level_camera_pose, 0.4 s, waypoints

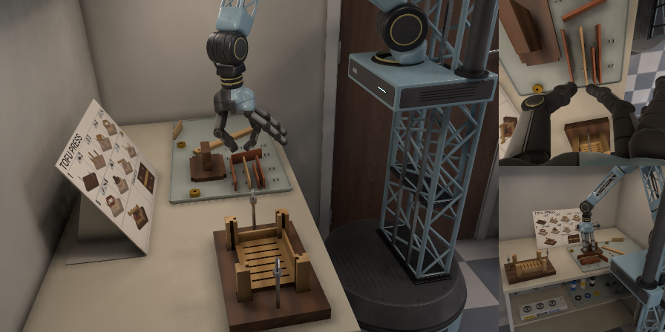R -50 549 1145, 7 100 0, 100 -7 -5, 15, tips 0 -20 176, 30 124 157, 0 18 178, -30 125 157. Camera 687, -2 48 88, 100 4 0
R487637536507600500600493495015t500500500i500500500m500500500r500500500

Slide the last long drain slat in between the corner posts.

R489648556507600501599493513015r500499501
